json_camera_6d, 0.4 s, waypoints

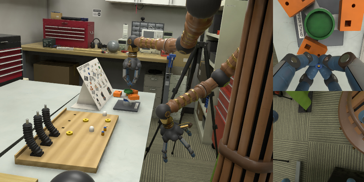R 240 323 1426, 36 76 53, -70 60 -38, 195, tips 0 -110 179, 109 0 179, 0 109 179, -109 0 179. L -38 -55 1690, -6 96 28, -81 11 -57, 8, tips 0 14 178, 13 0 179, 0 -14 179, -14 0 179. Base. Camera 1311, 7 -96 -28
{"right": {"position": [0.240, 0.323, 1.426], "rotation": [0.616, 0.234, -0.752, -0.699, 0.603, -0.385], "gripper": 0.195, "thumb": [0.000, -0.110, 0.179], "index": [0.109, 0.000, 0.179], "middle": [0.000, 0.109, 0.179], "ring": [-0.109, 0.000, 0.179]}, "left": {"position": [-0.038, -0.055, 1.690], "rotation": [0.577, 0.267, -0.772, -0.814, 0.114, -0.569], "gripper": 0.008, "thumb": [0.000, 0.014, 0.178], "index": [0.013, 0.000, 0.179], "middle": [0.000, -0.014, 0.179], "ring": [-0.014, 0.000, 0.179]}, "base": [0.000, 0.000, 0.000]}

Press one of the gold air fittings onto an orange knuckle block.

{"right": {"position": [0.240, 0.323, 1.426], "rotation": [0.616, 0.233, -0.753, -0.698, 0.604, -0.384], "gripper": 0.195, "thumb": [0.000, -0.110, 0.179], "index": [0.109, 0.000, 0.179], "middle": [0.000, 0.109, 0.179], "ring": [-0.109, 0.000, 0.179]}, "left": {"position": [-0.039, -0.045, 1.693], "rotation": [0.577, 0.268, -0.772, -0.814, 0.114, -0.569], "gripper": 0.000, "thumb": [0.000, 0.002, 0.171], "index": [-0.006, 0.000, 0.167], "middle": [0.000, 0.006, 0.167], "ring": [0.006, 0.001, 0.166]}, "base": [0.000, 0.000, 0.000]}
